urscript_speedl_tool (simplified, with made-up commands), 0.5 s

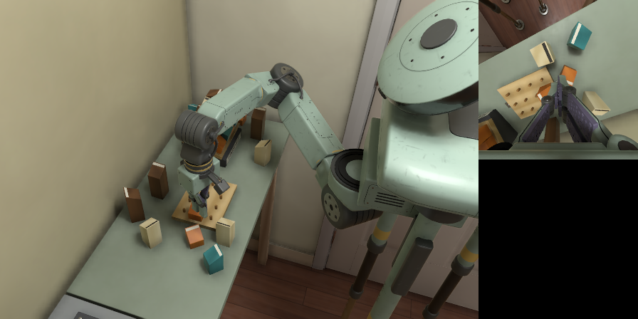R -77 817 682, 0 100 0, -68 -1 -73, 0. Base. Camera 932, 1 69 72, 100 -2 0

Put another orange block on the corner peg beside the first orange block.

speedl(in_tool([-0.001, 0.031, 0.021, 0.00, 0.00, 0.46]), a=5)
rq_move(170)
set_base([0.000, 0.000, 0.000])
